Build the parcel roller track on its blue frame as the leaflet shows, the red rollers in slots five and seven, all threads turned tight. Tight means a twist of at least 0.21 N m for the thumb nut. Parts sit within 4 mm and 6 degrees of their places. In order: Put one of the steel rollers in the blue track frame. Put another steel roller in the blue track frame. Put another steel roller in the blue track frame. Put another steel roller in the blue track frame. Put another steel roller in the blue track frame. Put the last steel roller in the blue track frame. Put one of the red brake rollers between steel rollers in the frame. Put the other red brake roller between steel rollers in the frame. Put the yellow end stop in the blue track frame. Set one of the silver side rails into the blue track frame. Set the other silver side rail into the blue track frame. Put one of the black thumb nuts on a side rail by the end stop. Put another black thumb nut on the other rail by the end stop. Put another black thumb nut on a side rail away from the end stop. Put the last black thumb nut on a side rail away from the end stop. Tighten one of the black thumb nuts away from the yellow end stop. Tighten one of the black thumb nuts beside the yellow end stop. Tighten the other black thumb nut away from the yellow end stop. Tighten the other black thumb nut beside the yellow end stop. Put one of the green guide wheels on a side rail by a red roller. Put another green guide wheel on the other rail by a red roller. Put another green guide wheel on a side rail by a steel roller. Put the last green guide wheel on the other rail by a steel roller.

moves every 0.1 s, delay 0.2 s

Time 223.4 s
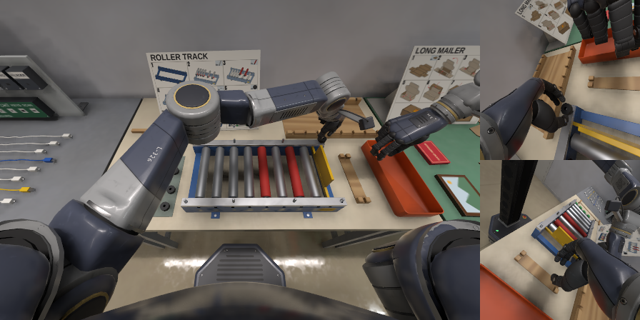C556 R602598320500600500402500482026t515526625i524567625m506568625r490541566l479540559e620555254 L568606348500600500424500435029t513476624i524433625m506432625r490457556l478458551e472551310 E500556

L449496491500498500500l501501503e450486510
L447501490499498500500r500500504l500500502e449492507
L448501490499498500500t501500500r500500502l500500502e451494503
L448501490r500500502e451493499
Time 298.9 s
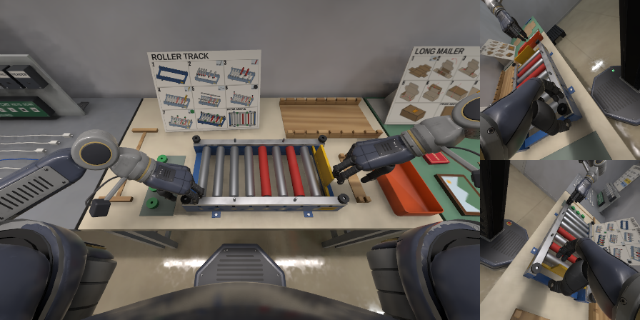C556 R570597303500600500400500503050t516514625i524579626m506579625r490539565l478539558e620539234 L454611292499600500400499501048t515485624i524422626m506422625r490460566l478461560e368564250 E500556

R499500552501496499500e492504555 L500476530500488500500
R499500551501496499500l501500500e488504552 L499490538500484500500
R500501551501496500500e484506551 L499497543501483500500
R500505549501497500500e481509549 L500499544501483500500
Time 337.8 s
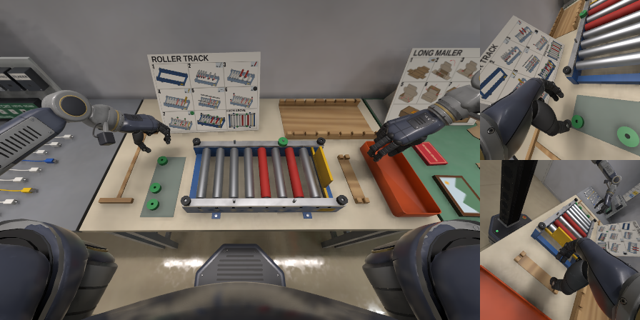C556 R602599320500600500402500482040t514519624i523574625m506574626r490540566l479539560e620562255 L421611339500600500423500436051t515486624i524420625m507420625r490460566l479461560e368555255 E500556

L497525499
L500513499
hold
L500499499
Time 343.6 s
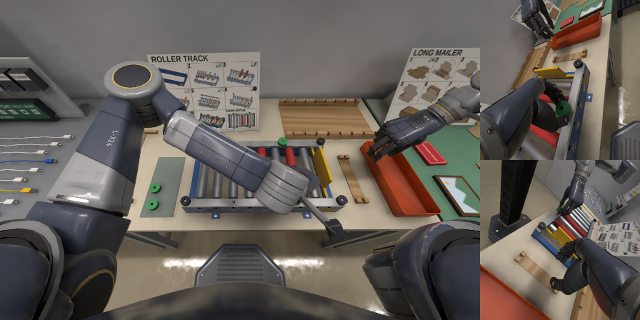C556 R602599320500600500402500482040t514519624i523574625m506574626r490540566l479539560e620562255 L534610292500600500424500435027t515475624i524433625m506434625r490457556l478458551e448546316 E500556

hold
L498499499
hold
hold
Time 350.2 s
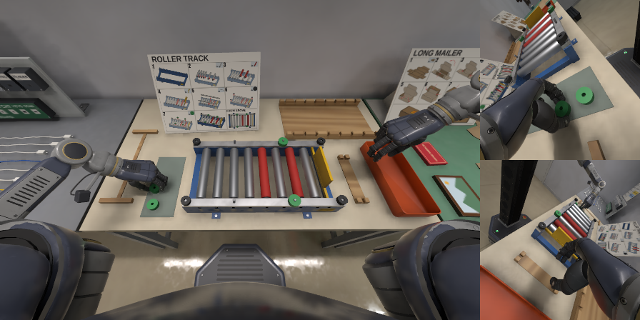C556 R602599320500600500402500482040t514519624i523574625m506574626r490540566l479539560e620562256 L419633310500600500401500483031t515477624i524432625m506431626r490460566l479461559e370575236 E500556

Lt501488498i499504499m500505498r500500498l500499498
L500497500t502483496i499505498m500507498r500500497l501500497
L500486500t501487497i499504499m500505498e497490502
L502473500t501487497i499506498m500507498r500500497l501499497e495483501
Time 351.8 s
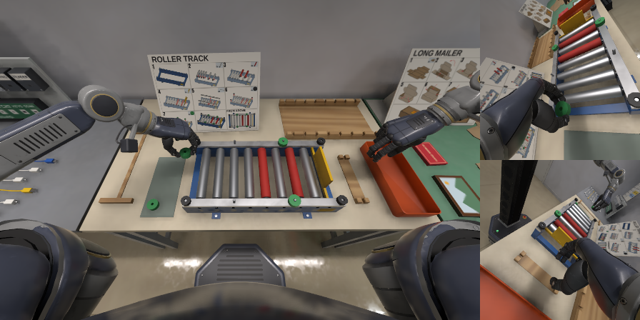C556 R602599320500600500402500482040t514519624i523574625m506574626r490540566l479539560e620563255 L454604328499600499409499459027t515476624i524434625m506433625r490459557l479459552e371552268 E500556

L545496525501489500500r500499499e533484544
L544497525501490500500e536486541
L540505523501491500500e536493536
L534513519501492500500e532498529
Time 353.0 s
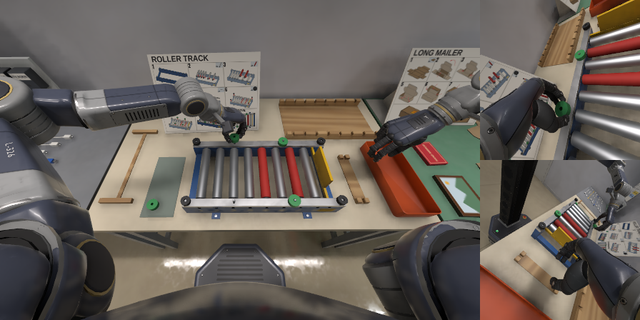C556 R602599320500600500402500482040t514519624i523574625m506574626r490540566l479539560e620562255 L490610348500600500423500436027t515476624i524434625m506433626r490458556l478458551e398544302 E500556

L499504500
L499504500
L499504499
L499504499
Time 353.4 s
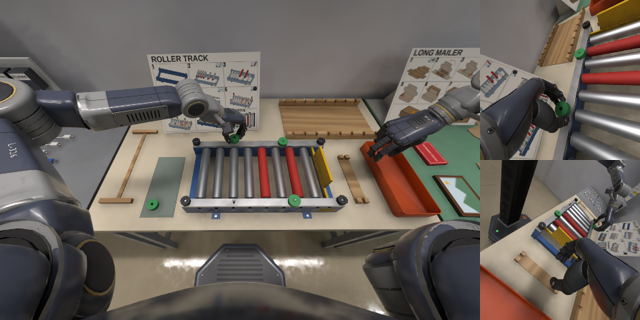C556 R602599320500600500402500482040t514519624i523574625m506574626r490540566l479539560e620562255 L490611348500600500424500436027t515476624i524434625m506433626r490458556l478458551e398545302 E500556

L499504499
L499504499
L499504499
L499504499
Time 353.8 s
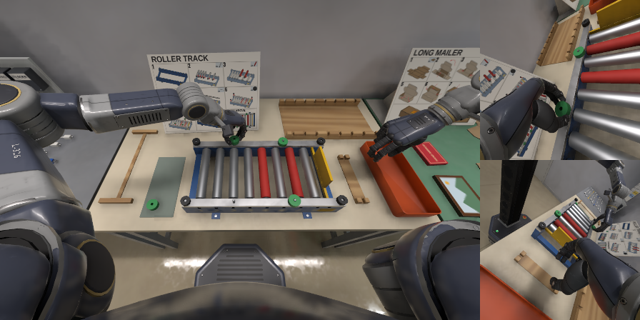C556 R602599320500600500402500482040t514519624i523574625m506574626r490540566l479539560e620562255 L490613348500600500423500436027t515476624i524434625m506433626r490458556l478458551e398546302 E500556

L499504499e501501501
L499504499e501501501
L499503499e501502501
Le500500500
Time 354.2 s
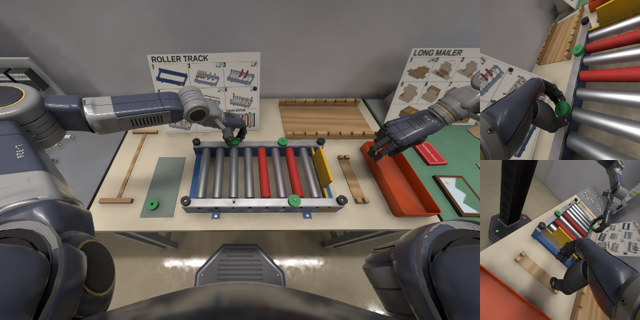C556 R602599320500600500402500482040t514519624i523574625m506574626r490540566l479539560e620563255 L490616348500600500424500436027t515476624i524434625m506433626r490458556l478458551e398548303 E500556

hold
hold
hold
Lt500491498i499504499m500505498
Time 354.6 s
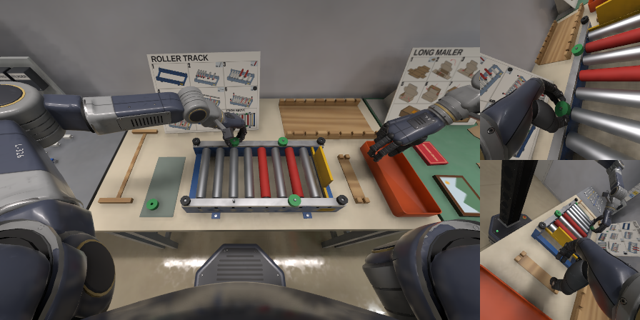C556 R602599320500600500402500482040t514519624i523574625m506574626r490540566l479539560e620562255 L490616348500600500424500436027t515476624i524434625m506433625r490458556l478458551e398547303 E500556

L499499499t499500500i500501500m500501500
Lt500502500i500498500m500499500
L499497499t500502500i500497500m500497500
L498486499t500503500i500496500m500496500
L497474498500501500500t500507500i500491500m500490500r500501502l500501501
L488469490500505500500t500508500i500489500m500489500r500503503l501503503
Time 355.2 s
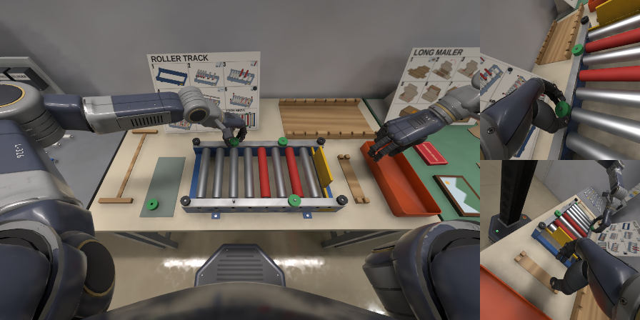C556 R602599320500600500402500482040t514519624i523574625m506574626r490540566l479539560e620562255 L489615348500600500424500436031t515478624i524433625m506432626r490458556l478458551e398547303 E500556

L478470482500510500500r500501506l500502505e477492480
L468481474500514499500m501497500r500501504e469502472
L462494469499516499500r500500503l500500502e466513467
L459502467499517500500r500500502l500500502e466520463
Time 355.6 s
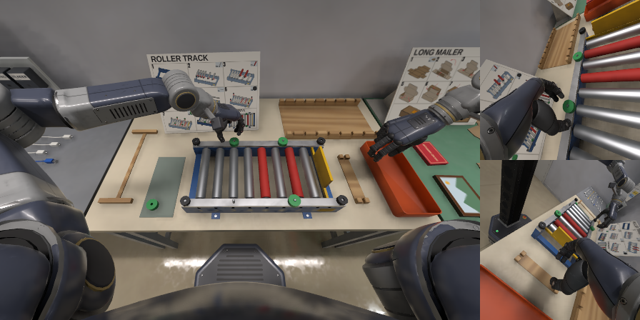C556 R602599320500600500402500482040t514519624i523574625m506574626r490540566l479539560e620562255 L484603345499600501419500442049t515485624i524422625m506421626r490460559l479461554e392543297 E500556

L459503467500518500500r500500502e471522462
L460502467500518500500r500500502e475523461
L459503467499518500500r500500502l501500502e480520462
L459503467499518500500r500500502e484517462
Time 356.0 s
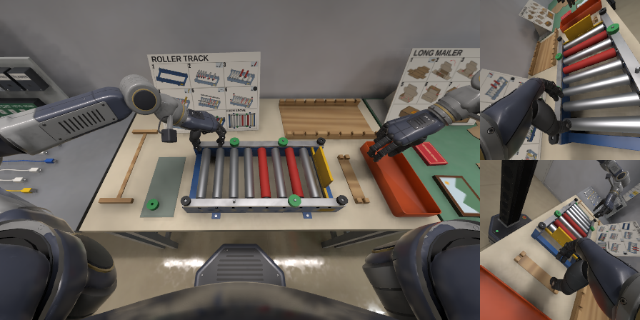C556 R602599320500600500402500482040t514519624i523574625m506574626r490540566l479539560e620562255 L468603331500600501407500464051t515487624i524420625m507420626r490460563l478461557e378550281 E500556

L459502467499518500500e487516462
L459502467499518500500l500500501e491514464
L459503468499518501500l500500501e493511466
L460504467499518501500e495508467
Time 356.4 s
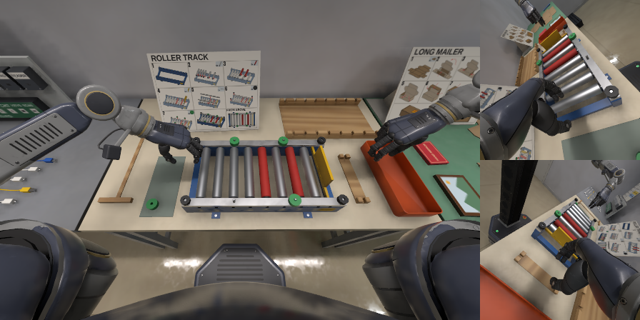C556 R602598320500600500402500482040t514519624i523574625m506574626r490540566l479539560e620562255 L450603317500600501401500490051t515487624i524420625m507420626r490460565l479461559e369557263 E500556

L460506468499518500500e497507468
L462514470499517500500e499508471
L466524473499515500500e501510476
L475533480499511501500
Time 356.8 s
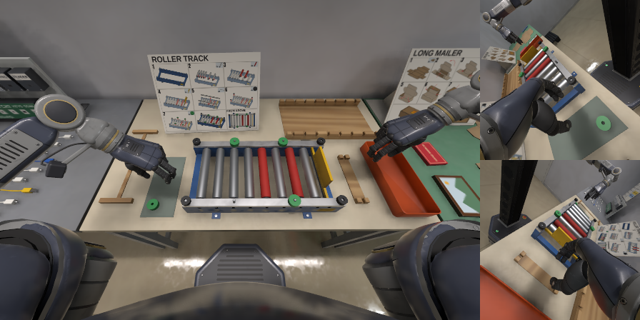C556 R602599320500600500402500482040t514519624i523574625m506574626r490540566l479539560e620563255 L432605304500600501401500517051t515487624i524420625m507420626r490460566l479461559e367562247 E500556

L485538488499507501500
L493533494
L498524497e502509498
L500513498
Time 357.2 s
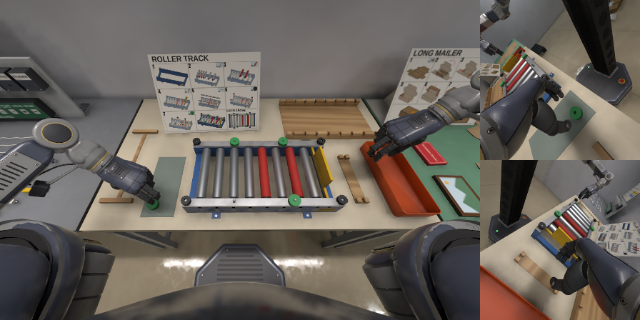C556 R602599320500600500402500482040t514519624i523574625m506574626r490540566l479539560e620562256 L421619295500600500406500534051t515487624i524420625m507420626r490460566l479461559e368569238 E500556

hold
hold
hold
hold
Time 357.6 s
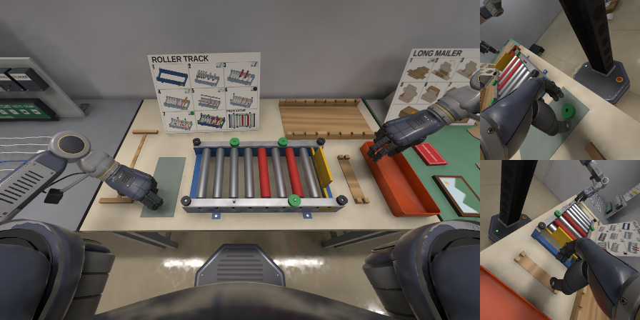C556 R602599320500600500402500482040t514519624i523574625m506574626r490540566l479539560e620563256 L421626295500600500406500534051t515487624i524420625m507420626r490460566l479461559e369571237 E500556

hold
L500500500
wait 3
L500508499t500495500i500505500m500506499
L501516499
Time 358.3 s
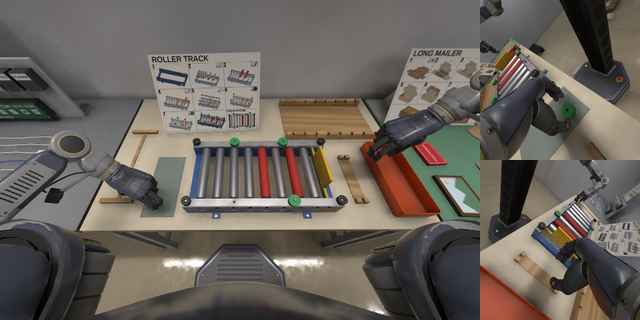C556 R602599320500600500402500482040t514519624i523574625m506574626r490540566l479539560e620563256 L421626295500600500406500534051t515487624i524420625m507420626r490460566l479461559e369571238 E500556

L501517499t500495500i500505500m500506500
L500514499501500500500t500496500i500505500m500505500
L500508499t500496500i500505500m500504500
L500502499t500496500i500505500m500505500
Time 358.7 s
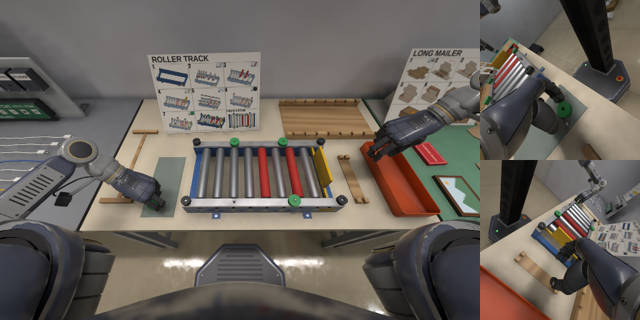C556 R602599320500600500402500482040t514519624i523574625m506574626r490540566l479539560e620563255 L421632295500600500406500534041t515482624i524426625m507426625r490460566l479461559e369574238 E500556

Lt500496500i500505500m500505500
Lt500496500i500505500m500505500
Lt500499500i500505500m499500500
Li500502500m500499500
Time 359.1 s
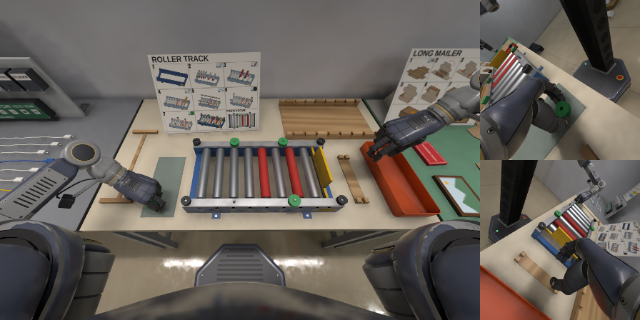C556 R602599320500600500402500482040t514519624i523574625m506574626r490540566l479539560e620563256 L421633295500600500406500534031t515478625i524432625m507432625r490460566l479461559e370576237 E500556

Lt500493499m500504499
L500498499t501486497i499505499m500507498r500500497l500500497
L500486499t501489498i499504499m500505499l501500497e497491502
L501472499t501489497i499505498m500505498e496486502
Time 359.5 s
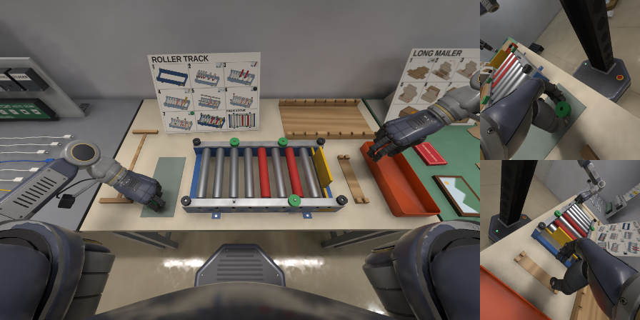C556 R602599320500600500402500482040t514519624i523574625m506574626r490540566l479539560e620563256 L421633295500600500406500534030t515477625i524433626m506433625r490460566l479461559e370576237 E500556

L506461499500499500500t501488497i499506498m500506498r500500497l501499498e496483504
L513455499500497500500t501487497i499508498m500508497l500500498e496481506
L525457498500495500500t501486497r500500497l500500498e496482508
L536464497500492499500t501484496i499509498m499508497r500500497l500500498e498486512
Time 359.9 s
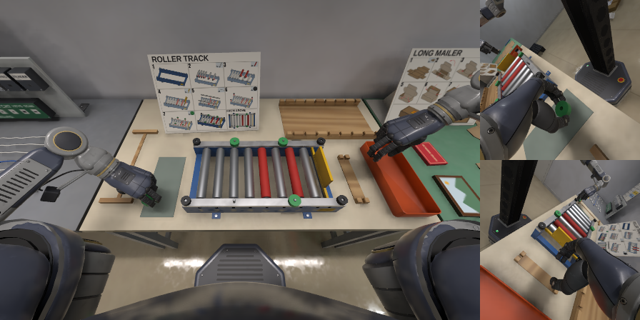C556 R602599320500600500402500482040t514519624i523574625m506574626r490540566l479539560e620562256 L423619295500600500406500533028t515476624i524433625m506433625r491460562l479460556e368570238 E500556

L544475497500490499500t502482496i498509498m499509497l500499498e499490517
L549484497500489500500r499499498l500499498e499491523
L551491497500489499500r499499498l500499498e501490529
L552494497500488499500e503490534
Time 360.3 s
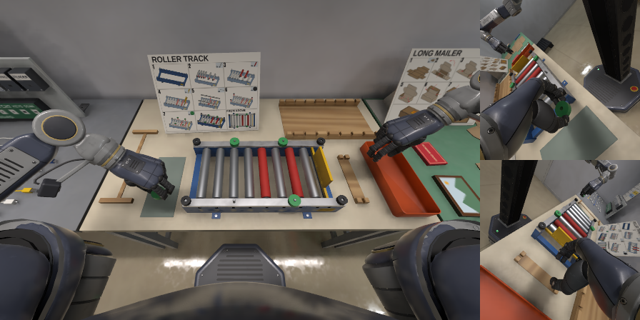C556 R602599320500600500402500482040t514519624i523574625m506574626r490540566l479539560e620562256 L440606294499600500402499521027t515476624i524434625m506434625r491460559l479460553e367563243 E500556

L553495497500488499500e505486541
L553495497501488499500r500498499l500499499e511479549
L552495497501488499500e518475553
L552496497501488499500
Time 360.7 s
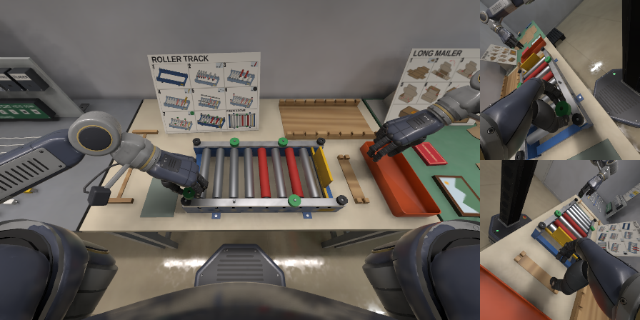C556 R602599320500600500402500482040t514519624i523574625m506574626r490540566l479539560e620562256 L463603293499600500400499503027t515476624i524434626m506434625r490459557l478459552e368557259 E500556

L548504497501489499500
L541513497500491499500
L525519498500494499500e526496532
L510520499e512504515
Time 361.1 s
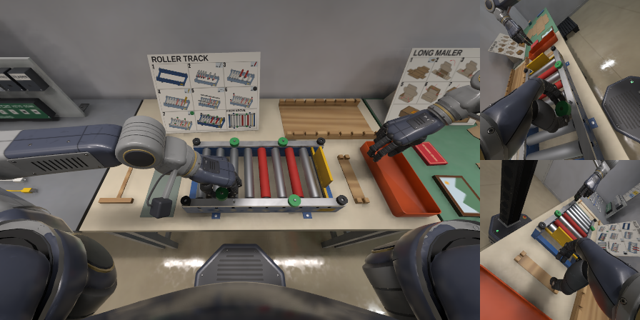C556 R602599320500600500402500482040t514519624i523574625m506574626r490540566l479539560e620562255 L484603292499600500401499487027t515476624i524434626m506434625r490458556l478458551e379545283 E500556

L502513499
L499504499501500499500
hold
Lt500482495i499510497r500499499
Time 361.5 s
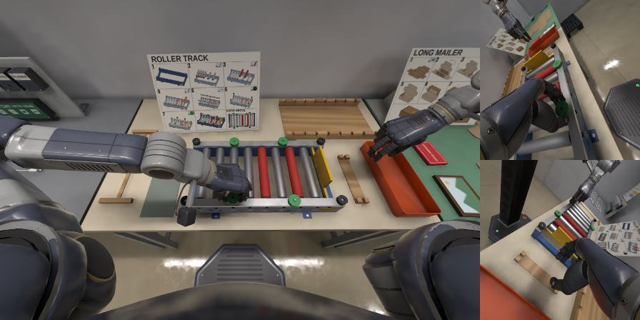C556 R602599320500600500402500482040t514519624i523574625m506574626r490540566l479539560e620562255 L490610291500600500401500483027t515476624i524434626m506434625r490458556l478458551e387545292 E500556

hold
L500502500
L500504500
L500504499
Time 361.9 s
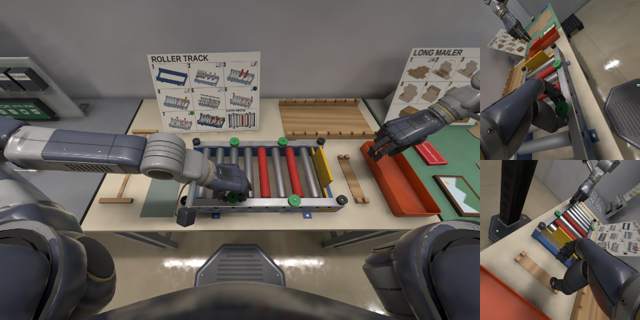C556 R602599320500600500402500482040t514519624i523574625m506574626r490540566l479539560e620562255 L489610291500600500401500483027t514476624i524434625m506434625r490457556l478458551e386545292 E500556

L500504499
L499504499
L499505499t503482495
L499505499
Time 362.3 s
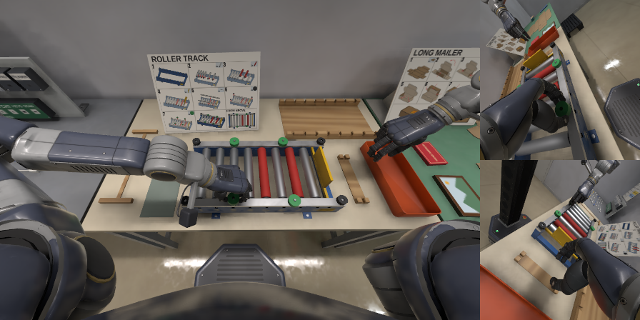C556 R602599320500600500402500482040t514519624i523574625m506574626r490540566l479539560e620562255 L490612292500600500401500483027t514476624i524434625m506434625r490457556l478458551e387547293 E500556

L499505500
L499505499
L499504499
L499504499
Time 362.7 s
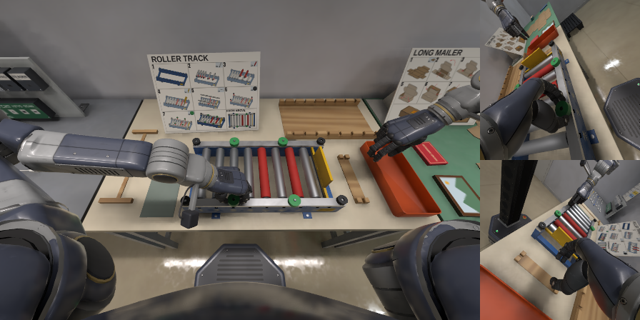C556 R602599320500600500402500482040t514519624i523574625m506574626r490540566l479539560e620562255 L490614292500600500401500483027t515476624i524434625m506434625r490457556l478458551e387548293 E500556

L499504499
hold
L499501499
hold
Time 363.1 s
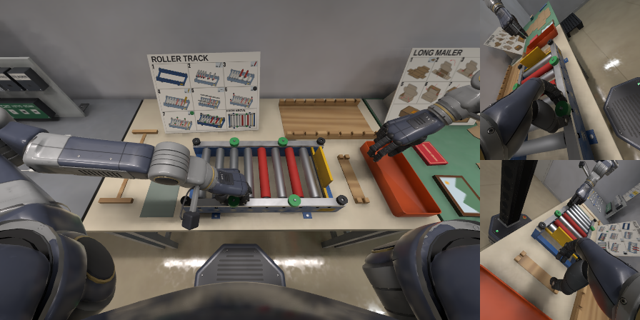C556 R602599320500600500402500482040t514519624i523574625m506574626r490540566l479539560e620562255 L490616291500600500401500483027t515476624i524434625m506434625r490457556l478458551e387550294 E500556

hold
L499500499t501491499i499505499m500504499
Lt500501500i500501500m500501500
L499499499t500502500i500498500m500499500
L498497499t500502500i500497500m500497500
L498487499t500503500i500496500m500496500
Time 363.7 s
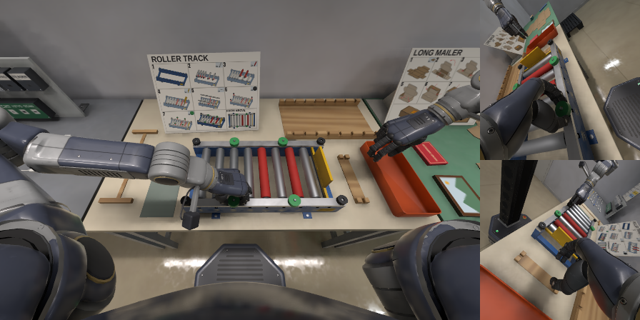C556 R602599320500600500402500482040t514519624i523574625m506574626r490540566l479539560e620562255 L490616292500600500401500483028t515477624i524434625m506433625r490457556l478458551e387550294 E500556

L498475500t500507500i500491500m500490500r500501502l500501501e497481495
L493465502500501500500t500511500i500487500m500487500r500504503l501503503
L485462504500502500500t500508500r500502506l500501504
L471472510500504500500r500501504l500501503
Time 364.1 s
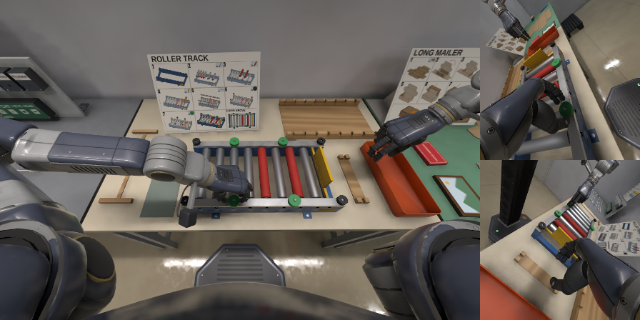C556 R602599320500600500402500482040t514519624i523574625m506574626r490540566l479539560e620562255 L489610292500600500401500483037t515481624i524428626m506428626r490457556l478458551e386546292 E500556

L459485515500506500500r500500503l500499504
L454493518499507500500r500499504l501501504
L453496519499507500500l501501504e481523463
L453497519500507500500e486518467
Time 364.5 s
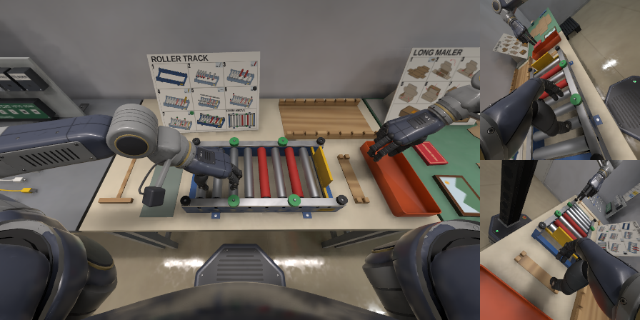C556 R602599320500600500402500482040t514519624i523574625m506574626r490540566l479539560e620562255 L478598296500600501401500488056t514489624i524418626m506418626r490460561l478460555e376546278 E500556

L453497519500507500500r500500502e491514474
L453497518500507501500e494512480
L453497518500507501500r500501501e497510487
L453497519500507500500e499505492
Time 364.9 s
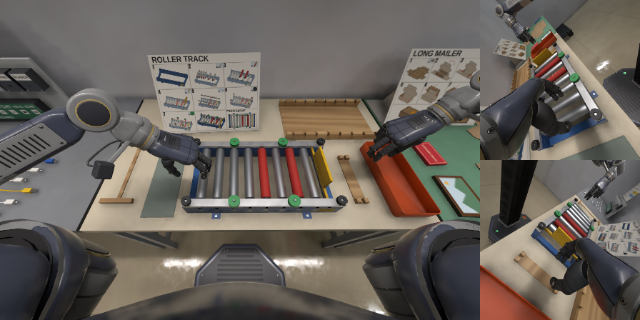C556 R602599320500600500402500482040t514519624i523574625m506574626r490540566l479539560e620562255 L458596305501600501400501499056t514489624i524418626m506418626r490459565l479461559e369555263 E500556

L453498519499507500500e499503496
L455498518499506501500
L459498516500506501500
L467498513500505501500e501497505
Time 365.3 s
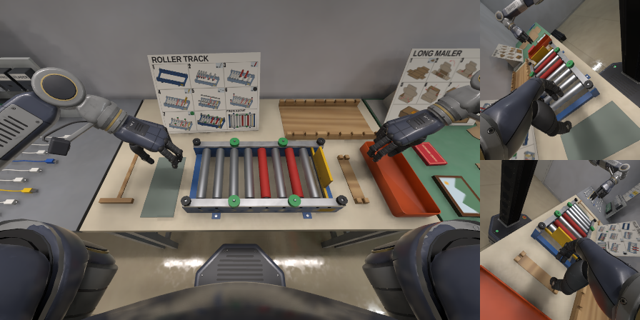C556 R602599320500600500402500482040t514519624i523574625m506574626r490540566l479539560e620562255 L438595313501600500400501510056t514489624i524418626m506418626r490460566l479461559e368558258 E500556

L476499509500503501500e501494505
L487499504
hold
L499500499
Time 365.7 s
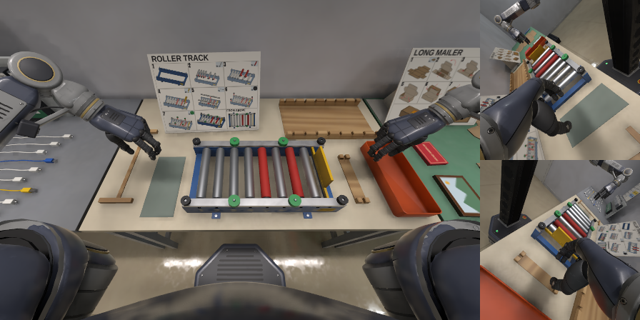C556 R602599320500600500402500482040t514519624i523574625m506574626r490540566l479539560e620562255 L423594319501600500401501517056t514489624i524418626m506418626r490460566l479461559e368557258 E500556

hold
hold
hold
hold
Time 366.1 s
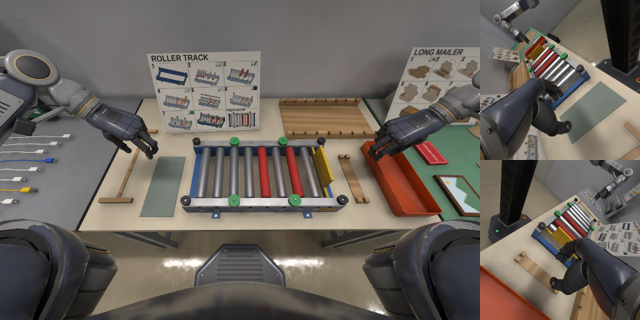C556 R602598320500600500402500482040t514519624i523574625m506574626r490540566l479539560e620562255 L422593320500600500401500517056t514489624i524418626m506418626r490460566l479461559e368557259 E500556

hold
hold
hold
hold
